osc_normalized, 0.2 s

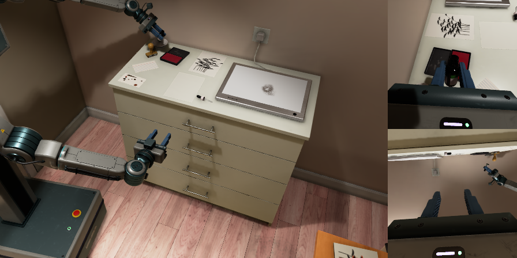R 700 83 969, 17 98 -8, -98 17 -3, 46. L 517 770 986, 77 -6 -63, -15 -99 -8, 24. Camera 968 -726 1865, -12 69 -71, 98 19 2

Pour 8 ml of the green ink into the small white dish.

[0.000, 0.000, 0.000, 0.000, 0.000, 0.000, 0.16, -0.162, 0.245, -0.084, 0.060, 0.058, 0.122, 1.00]
